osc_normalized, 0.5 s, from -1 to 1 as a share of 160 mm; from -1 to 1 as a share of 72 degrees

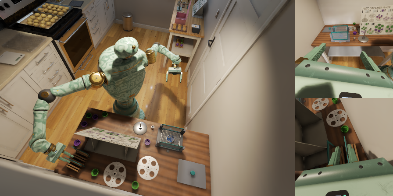R 377 -634 152, 59 38 -71, 54 -84 0, 24. L 312 336 259, 66 -66 -34, -75 -61 -27, 110. Base. Camera 776 -384 1164, -41 38 -83, 60 80 7

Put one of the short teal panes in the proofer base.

[-0.053, -0.063, -0.016, -0.001, 0.002, -0.004, 0.55, 0.000, 0.000, 0.000, 0.000, 0.000, 0.000, -1.00, 0.000, 0.000, 0.000]
